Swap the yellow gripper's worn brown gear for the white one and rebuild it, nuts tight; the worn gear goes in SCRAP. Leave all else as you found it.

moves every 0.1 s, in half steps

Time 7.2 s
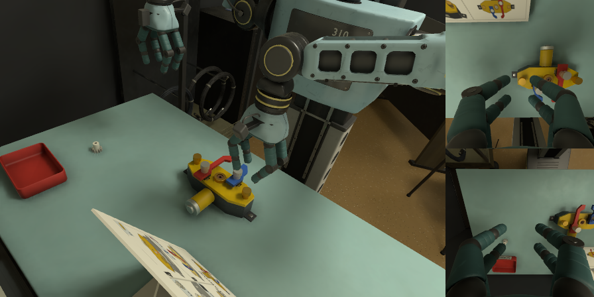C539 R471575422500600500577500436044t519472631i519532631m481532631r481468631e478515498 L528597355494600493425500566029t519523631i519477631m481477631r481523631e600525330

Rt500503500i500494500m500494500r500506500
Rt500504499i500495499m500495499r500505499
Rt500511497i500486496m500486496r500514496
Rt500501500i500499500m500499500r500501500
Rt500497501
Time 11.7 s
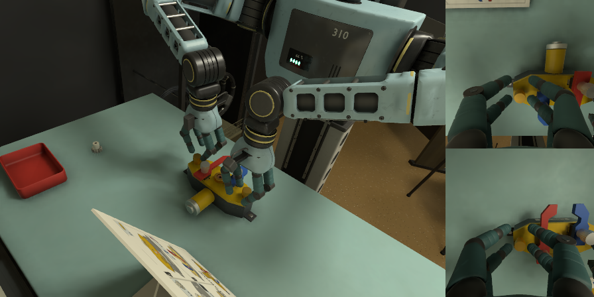C539 R502616388506600507575500434025t519479631i519520631m481520631r481480631e464535448 L526616356494600493425500566025t519521631i519480631m481479631r481521631e594533329

R502518501498498499500 L502516501500498500500t500495500r500492500
R502508501498496499500t500505500i500495500m500495500r500505500 L502506501500496500500t500495500r500496500
Rt500505500i500495500m500495500r500505500 Lt500495500i500504500m500504500r500501500
R502498501499500502500t500505500i500496500m500501500r500499500 L502500501500500500500t500495500i500504500m500499500
R502498501500502500500t500501499i500498499m500497499r500503499 L502500501500504500500i500504500m500499500
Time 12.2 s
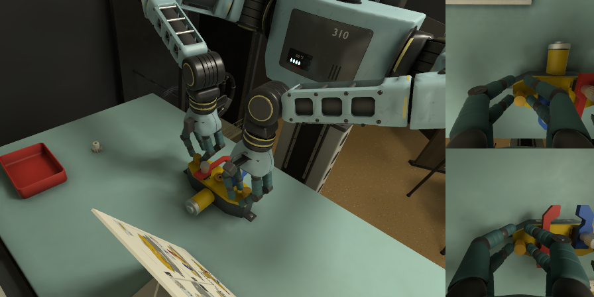C539 R502618389506600506576500435010t519487631i519514631m481518631r481482631e464536448 L526618356495600493424500565010t519513631i519486631m481482631r481519631e593535329

R501500503500496500500t500506497i500489496m500487495r500513495e502494497 L502500501500496500500t500497498i500506497m500508497r500491497
R495500504500456500500t500512494i500479490m500475489r500525489 L508500498499456502500t500489495i500517492m500521492r500478492
R489498507499408502500t500517491i500474485m500469483r500531483 L515498495499408502500t500483491i500525486m500530485r500469485e498488503
R484498507499374502500i500481488m500469483 L520498494500374500500t500484491i500523486m500531483r500468483e497486505
R481498505499360502500t500507497i500490494m500477489r500522489 L523498498500360500500t500492496i500512493m500523489r500476489e494488506
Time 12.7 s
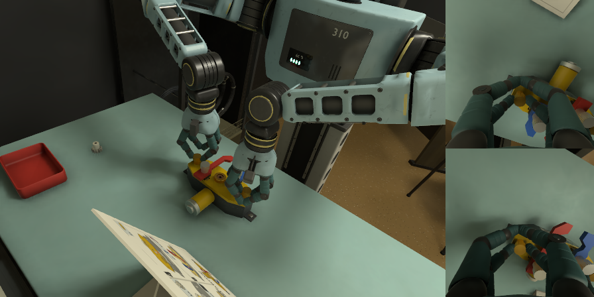C539 R500618390502600508598500482000t519493627i519504627m481516631r481485631e464536448 L528618355498600492402500518000t519506628i519496627m481485630r481515630e593533330

R481498500499358502500t500499500i500500499m500487495r500513495 L522498502500356500500t500499500i500502499m500514495r500486495e495492504
R482498496499356502500t500493503i500509503m500496499r500504499 L522498506500356500500t500506502i500493502m500505499r500495499e495494504
R484498492499356502500 L521498511500356500500m500505499e495494504
R486498489499356502500t500499501i500502501m500490497r500509497 L518500513500356500500i500495502e495494504
R489498484499356502500t500509495i500487493m500479490r500522490 L516500517500356500500t500494498i500508497m500516494r500483494
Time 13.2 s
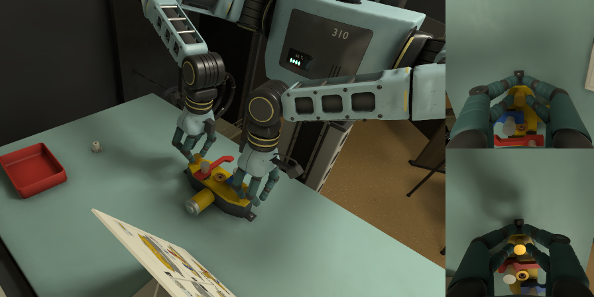C539 R496618388494600505562500579005t519489630i519510629m481516631r481484631e464536448 L533618357506600494439499421005t519511630i519490629m481484631r481516631e592531330

R492498483499362502500t500517491i500476486m500469483r500531483 L512500519501362498500t500486493i500520489m500527486r500472486
R497498486499390502500e501498498 L508500517501390498500t500483491i500524486m500532482r500468482
R499498490499424502500t500510494i500484490 L504500512501424498500t500488493i500519488m500531483r500469483
R501498494499456502500t500504498i500492495m500478489r500522489 L503498507500456500500t500495497i500510494m500523489r500477489
R503498499500482500500t500492502i500507502m500493497r500507497 L502498504500482500500t500508502i500494502m500507497r500493497
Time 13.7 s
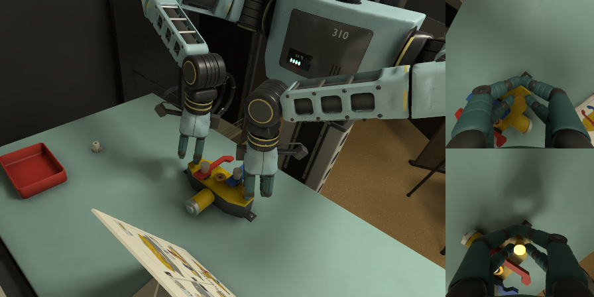C539 R495618385491600500500500600000t519492627i519504626m481515631r481484631e464536448 L534618360509600500500500400000t519507628i519496626m481485631r481515631e592530331

R503498507500532500500t500484504i500518505m500505500r500496500 L502500497500532500500t500516503i500482504m500496500r500504500
R503498514500580500500t500485504i500519505m500506500r500494500 L500500488500580500500t500516503i500481504m500494500r500506500
R507500519500614500500t500491502m500506500r500495500 L498500485500614500500t500510502i500486503m500494500r500506500
R510500518500626500500i500506501e502498497 L493498484500626500500r500504500e502504497
R514500516500628500500m500501500r500499500e503496495 L490498486500628500500i500498501m500499500r500501500e498502499
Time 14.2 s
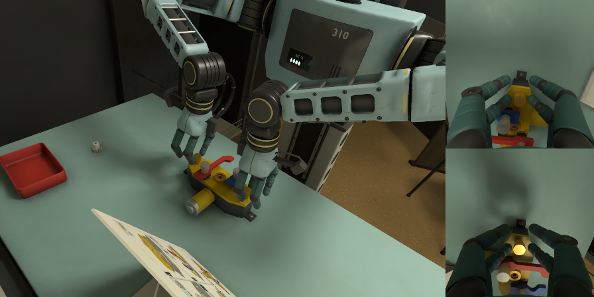C539 R495618388493600504553500585029t519477631i519522631m481521631r481479631e464536448 L533618357507600496447500415028t519523631i519478631m481478631r481522631e592532330

R516498512500628500500t500501500e501494498 L488498488499630502500t500499500
R519498512501630498500 L486500492499630502500i500501500
R519498507501630498500i500499500 L484500495499630502500
R521500504501630498500 L482498498500628500500
R521500501501628498500t500501500 L483498501500628500500t500499500i500501500
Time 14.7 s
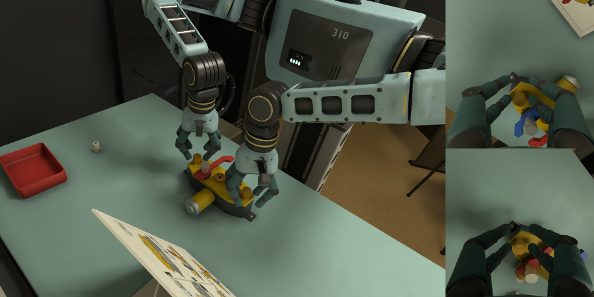C539 R500618390500600508600500494027t519478631i519522631m481521631r481478631e464536448 L529618355500600492400500506027t519522631i519478631m481478631r481521631e593533330

R519500495501628498500e501498498 L482498506500628500500e502506497
R518498494501622498500t500506500i500495500m500495500r500506500e502494497 L486500508499622502500t500494500i500505500m500506500r500494500e501504498
R512498496501584498500t500502500i500498500m500498500r500503500 L493500507499584502500t500498499i500503499m500503499r500497499
R507498500500540500500t500508497i500487496m500487496r500513496 L498500503499540502500t500492498i500513496m500514496r500486496
Rt500505500i500496500m500496500r500505500 Lt500496500i500504500m500504500r500496500
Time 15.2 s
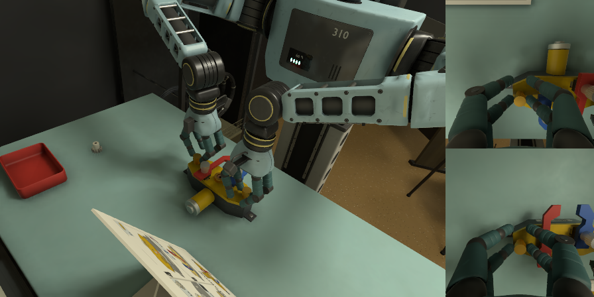C539 R502618389506600506575500434014t519485630i519515629m481517630r481484630e464535448 L526618356494600493425500566014t519516630i519486629m481484630r481517630e593534329

R502500501500502500500t500503501i500497501m500501501r500499501 L502498501500502500500m500498501r500502501
R502500501500502500500t500501502i500500502r500498501 L502498501500502500500t500498501i500500502
R502500501500496500500m500499500r500502500 L502500501500496500500t500497501i500502501r500501500
R495500504500454500500t500508497i500489496m500486495r500514495 L508500498500454500500t500494497i500510496m500513495r500486495
R489498507500406500500t500515492i500478488m500475488r500525488 L515500495500406500500t500486493i500522489m500526489r500474489
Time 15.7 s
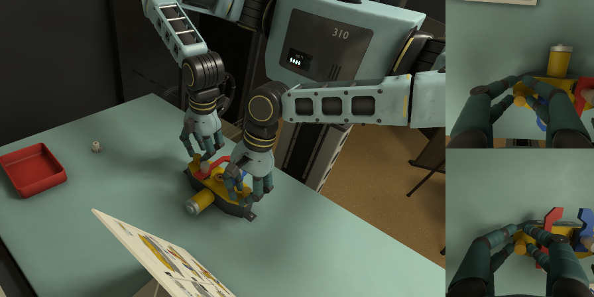C539 R502618389505600507584500445002t519491630i519509629m481517631r481484631e464536448 L527618356495600493416500555002t519510629i519491629m481484630r481516631e593534329

R483498508500372500500t500518489i500473483m500469483r500531482 L520498494500372500500t500482490i500528484m500533483r500467483
R482498506499360502500t500512493i500480488r500530483 L523498498500360500500t500486493i500521487e494488506
R481498500499356502500t500506497i500490494m500478490r500522489 L522498502500358500500t500493497i500511494m500523489r500476489
R482498496499356502500t500499500i500499499m500487495r500513495e501494498 L522498506500356500500t500499500i500502499m500514495r500485495
R484498492499356502500t500493503i500509503m500497499r500503499e502494497 L521498511500356500500t500506502i500493503m500505499r500495499
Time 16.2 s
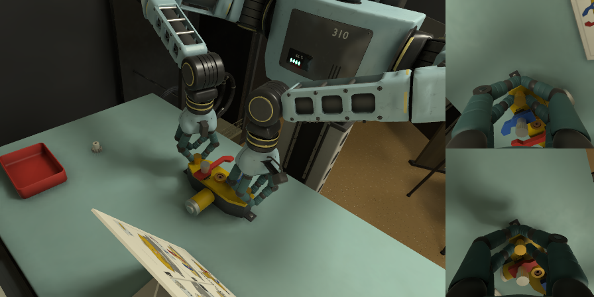C539 R497618389497600508589500546000t519492628i519506627m481517631r481485631e464537448 L531618356503600492411500454000t519508628i519495627m481485631r481516631e593532330

R486498489499356502500r500504499e501496498 L519498514500356500500i500493502
R490498486499356502500m500496499e500498500 L516500517500356500500
R493498484499360502500t500505497i500492496m500485494r500516493 L512500519501360498500t500494497i500508496m500516493r500483493
R497498486499388502500t500514493i500479489m500474488r500527487 L507500516501388498500t500485493i500520489m500527486r500472486
R501498491499422502500t500516491i500476486m500471484r500531483 L504500512501422498500t500484492i500524486m500531483r500468483
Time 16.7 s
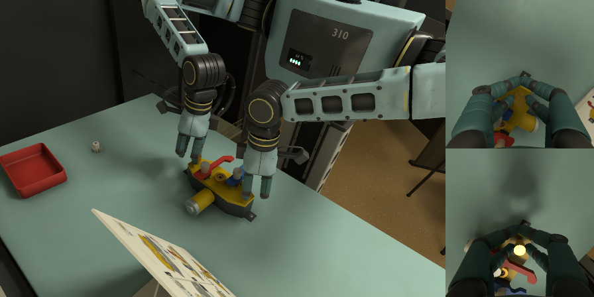C539 R494618386491600501511500599000t519493627i519504626m481515630r481485631e464536448 L533618359508600499489500401000t519507627i519496627m481485631r481515631e592531331

R503498495500456500500t500506497i500489494m500479490r500523489 L503498507500456500500t500494496i500511493m500523488r500476488
R503498499500482500500t500494502i500506502m500494498r500507497 L502498504500482500500t500507502i500495501m500507497r500493497
R503498507500532500500t500485504i500518505m500505501r500496500 L502500497500532500500t500515504i500482504m500496500r500505500
R505498515500580500500t500485504i500519505m500506501r500494500 L500500488500580500500t500515504i500481505m500494500r500506500
R508498517500614500500i500514504m500507501r500495500e500496500 L498500485500614500500t500510502m500494500r500506500
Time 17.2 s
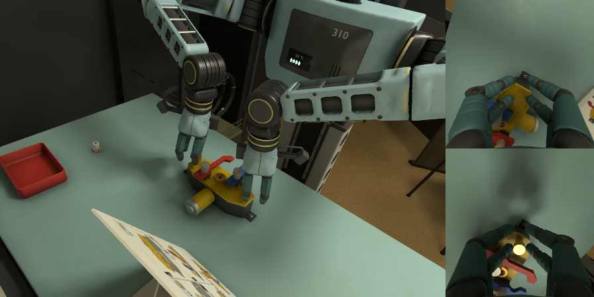C539 R495617386492600502526500597023t519479631i519519630m481519631r481480631e464536448 L533618358508600498474500403023t519521631i519481630m481481631r481519631e592531331

R510500518500626500500m500504500e501496498 L493498484500626500500i500494501
R512500515500630500500t500499500i500502500m500501500r500499500e501496498 L491498485499630502500m500499500r500501500
R515500514500630500500t500501500 L488498488499630502500t500499500e501502498
R519498512501630498500i500499500r500501500 L486500492500630500500t500499500e501502498
R521498508501630498500 L484500495500630500500e498504499
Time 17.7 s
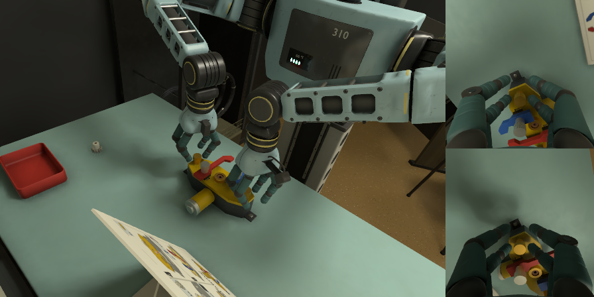C539 R498617389497600507595500532028t519478631i519522631m481521631r481479631e464535448 L531618355503600492405500468027t519522631i519478631m481478631r481522631e593532330

R521500504501630498500t500501500 L482500498499630502500t500499500i500501500
R519500500501630498500 L483498501499630502500
R519500495501630498500 L484498507499630502500
R518498494501624498500 L486498508500622500500
R514498497501586498500 L490500508500586500500
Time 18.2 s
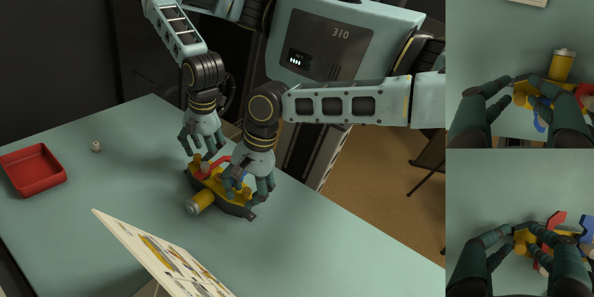C539 R501618389505600507585500448026t519479631i519521631m481521631r481479631e464536448 L527618356496600493415500552026t519521631i519479631m481478631r481522631e593534329

R508498498500544500500 L495500504500544500500
R503500499500514500500
L502498501
hold
R502498501
hold
R503498502500498500500t500506500i500495500m500495500r500505500 Lt500495500i500510500m500510500r500490500
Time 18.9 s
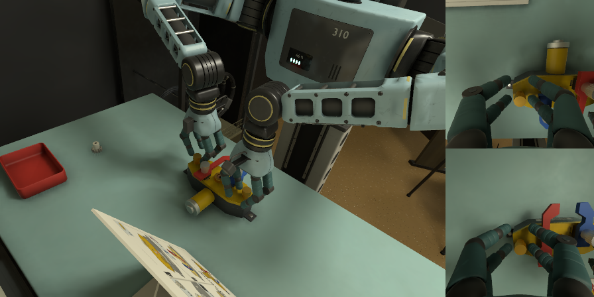C539 R502618388506600506574500432026t519479631i519521631m481521631r481479631e464536448 L526618356494600494426500567026t519521631i519479631m481478631r481522631e593535329

R503498502500496500500 L502498501499496502500
Rt500506500i500495500m500495500r500505500 Lt500495500i500504500m500505500r500495500
Rt500505500i500495500m500499500r500505500 Lt500495500i500504500m500500499r500501499
Ri500495500m500501500r500500499 L502500501500502500500t500497500i500500501m500502499r500498499
R502500501500502500500t500502499i500497499m500495499r500504499 L502500501500504500500t500497499i500506498m500509497r500490497
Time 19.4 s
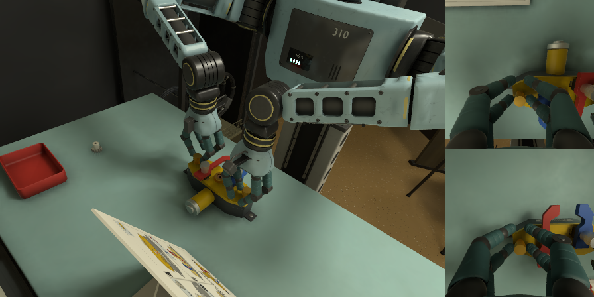C539 R502617389506600506575500434011t519487631i519514631m481518631r481483631e464536448 L526617356494600493425500566010t519514631i519487631m481483631r481518631e594535329

R499500502499478502500t500506497i500491496m500487496r500512496 L506500499502478501500t500493497i500514494m500518494r500482494
R493498507499430502500t500511495i500484492m500479492r500520492 L512498496502430501500t500488494i500521489m500525489r500474489e498492503
R486498508499386502500t500513493i500481489m500475488r500524488e502498497 L518498494500386500500t500489494i500518490m500526487r500474487e495488504
R481498507500364500500t500509495i500486492e502496497 L521498496500364500500t500495497i500509495m500522490r500478490e494488506
R482498503500356500500t500502499i500496498m500485494r500515494 L523498500500356500500t500502501i500499501m500512496r500487496e495492504
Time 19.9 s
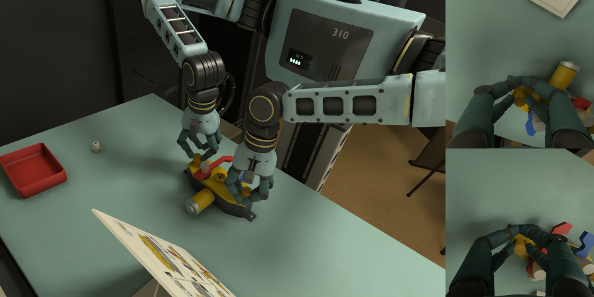C539 R500618390502600508598500482000t519494628i519505627m481516631r481485631e464536448 L528618355498600492402499518000t519508628i519497627m481485631r481516631e593533329

R482498498499356502500t500495502i500506502m500495498r500505498 L523498505500356500500t500506502i500492503m500506498r500494498e495494504
R483498494499354502500t500494503i500507503m500496499r500504499 L523498509501354498500e495492504
R485498491499354502500t500496501m500496498 L520500513501354498500t500501500i500498500m500510496r500489496
R487498487499354502500t500503498i500495498m500487495r500514495 L517500515501354498500t500493497i500510495m500519492r500480492
R492498483499354502500t500511495i500485493m500479490r500522490 L515500518500354500500t500488494i500518490m500526487r500473487
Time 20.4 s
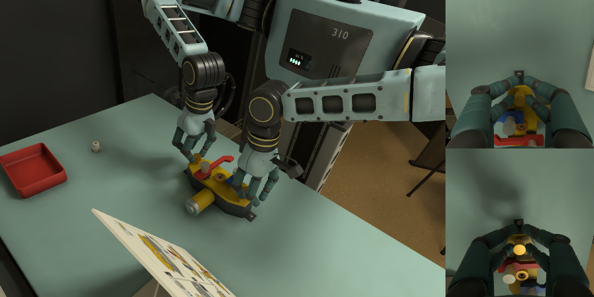C539 R496617388494600505561500579004t519490629i519510629m481516631r481483631e464536448 L533618357506600495439500421001t519511629i519494628m481484631r481516631e593532330

R495498485499372502500t500512495i500482491m500477489r500525488 L510498518500374500500t500489495i500515492m500525488r500474487
R498498487499406502500i500487493e501496498 L508498514500406500500t500495498i500507496m500522490r500478490
R501498494499440502500t500505498i500491495m500480491r500522490 L505498510501440498500t500497499i500504497m500519491r500481491
R502498497499466502500t500496500i500501499m500490495r500512495 L504498505501466498500t500504501i500495501m500510496r500490496
R503498502500506500500t500487503i500513503m500502500r500499499 L503500499500506500500t500511503i500484504m500499499r500502499
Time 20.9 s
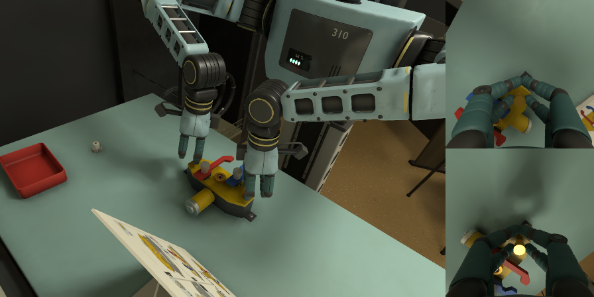C539 R495617385491600500498500600000t519493628i519506627m481515630r481484631e464536448 L534617360508600500502500400000t519509628i519496626m481484631r481515631e592531330

R503498511500558500500t500484503i500517504m500506501r500495500 L503500492500558500500t500513503i500481505m500495500r500506500
R507498516500600500500m500506501r500495500 L499500486500602500500i500485504m500495500r500506500e498506499
R510498518500624500500t500495501i500508502m500505500r500496500 L496498483500624500500m500496500r500505500e501504498
R511500516500630500500r500498500 L491498485500630500500i500498501m500498500r500502500e497502501
R514500516501630498500m500501500r500500501 L490498486499630502500
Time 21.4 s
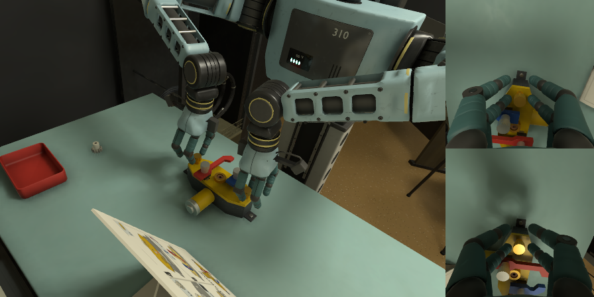C539 R496617388493600505561500580027t519478631i519521631m481521631r481478631e464536448 L533618357507600495439500421027t519522631i519478631m481478631r481522631e593532330

R516500512501630498500r500501500 L487500490499630502500t500499500r500499500
R520498510501630498500t500501500i500499500e501498498 L485500493499630502500
R520498505500632500500e502496497 L483500497499630502500
R521498501500632500500e502496497 L483498501499630502500
R520500498501632498500e501500498 L483498504499632502500
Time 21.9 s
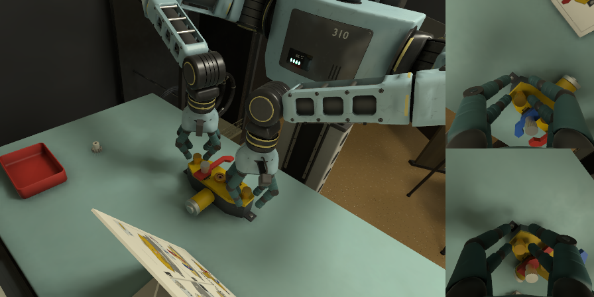C539 R500617390500600508600500493026t519479631i519521631m481522631r481479631e464536448 L529618355499600492400499507026t519521631i519479631m481478631r481521631e593533329

R519500495501630498500 L484498507497632501500
R517500496501604498500t500505500i500495500m500490500r500505500 L489500507497606501500t500490500i500506500m500510500r500495500
L494500506
Rt500505500i500495500m500495500r500505500 Lt500495500i500506500m500505500r500495500
R502498501500506500500t500505500i500495500m500500499r500505500 L501498503500506500500t500497500i500506500m500500499r500500499
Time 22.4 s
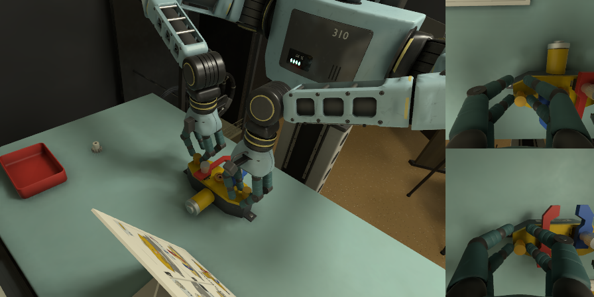C539 R502617389506600506575500434017t519484631i519517631m481517632r481483631e464536448 L526618356494600493426500567012t519513631i519484631m481484632r481519632e594535329

R499500502500504500500t500505500i500495500r500500499 Lt500497499i500506498m500507498r500493498
R500500500500504500500t500502499i500497499m500493498r500505498 L502500501500504500500t500492496i500513494m500516494r500485494
R498500503500476500500t500505497i500491496m500484495r500512495 L506500499502476501500t500488494i500519490m500524489r500477490
R493498507500428500500t500510495i500484492m500476491r500520492 L512498496502428501500t500489494i500518490m500525488r500476489e495492504
R486498508499386502500t500512494i500481490m500473487r500524489 L518498494500384500500t500494497i500509495m500521490r500479491
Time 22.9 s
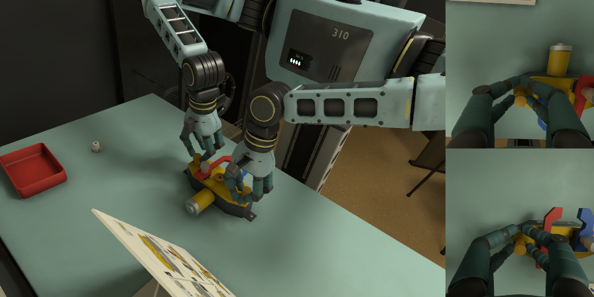C539 R502618389505600507583500445000t519492628i519506628m481516631r481484631e464536448 L527618356494600493417499556000t519506628i519495627m481486631r481517631e594534329

R481498507499364502500t500508496i500487493 L521498496500362500500t500501501i500499500m500511496r500489496
R479498504499356502500t500501499i500497498m500482493r500515494e502496497 L522498499500356500500t500505502i500493502m500504498r500495498
R480498497499354502500t500494502i500507502m500492497r500505498 L521498504500354500500t500505502
R481498493499354502500t500494502i500508503m500493498r500504499 L521498508501354498500t500501500i500499500m500509496r500491497e492492505
R483498489499354502500m500493498 L519498512501354498500t500493497i500510496m500518492r500482493e495490504
